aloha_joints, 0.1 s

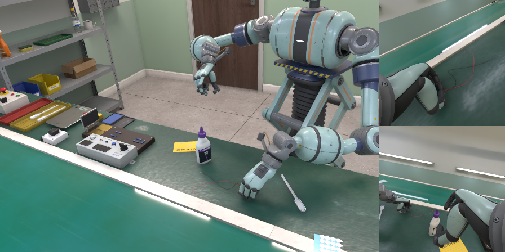R joints 56 62 -54 133 52 -53 65, 495 -127 978, 14 48 -86, 94 21 27, 28, tips 16 17 107, 16 77 108, 6 44 75, -10 40 66. L joints 29 26 -29 95 26 -69 39, 615 178 745, 2 -25 -97, -100 -8 1, 0, tips 17 -38 106, 20 -51 108, 6 -43 68, -10 -40 60. Torso joints 340. Camera 1205 736 1488, -49 -72 -50, -79 61 -10
[0.506, 0.458, -0.503, 1.649, 0.459, -1.204, 0.687, 0.00, 0.017, -0.038, 0.106, 0.020, -0.051, 0.108, 0.006, -0.043, 0.068, -0.010, -0.040, 0.060, 0.979, 1.079, -0.937, 2.322, 0.902, -0.928, 1.128, 0.29, 0.016, 0.017, 0.107, 0.016, 0.077, 0.108, 0.006, 0.044, 0.075, -0.010, 0.040, 0.066, 0.340]

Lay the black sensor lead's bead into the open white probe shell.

[0.510, 0.459, -0.501, 1.659, 0.460, -1.218, 0.691, 0.00, 0.018, -0.042, 0.104, 0.021, -0.047, 0.105, 0.006, -0.043, 0.066, -0.010, -0.041, 0.059, 0.979, 1.079, -0.937, 2.322, 0.902, -0.928, 1.128, 0.30, 0.016, 0.017, 0.107, 0.017, 0.077, 0.108, 0.006, 0.044, 0.075, -0.010, 0.040, 0.066, 0.340]
